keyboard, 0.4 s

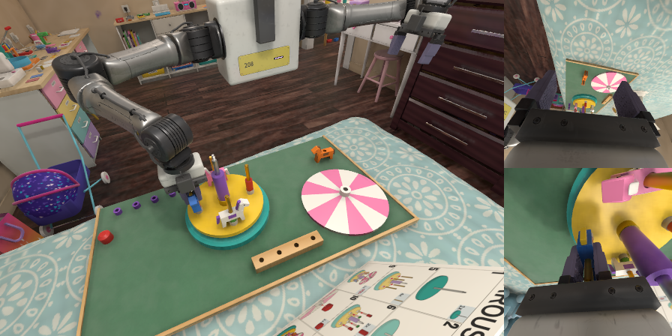R -190 417 365, 0 100 0, 93 0 36, 19. L 440 252 712, -22 97 -9, 40 0 -92, 94. Base. Camera 542, -6 68 73, 100 9 0

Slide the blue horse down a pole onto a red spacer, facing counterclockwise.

R> z10
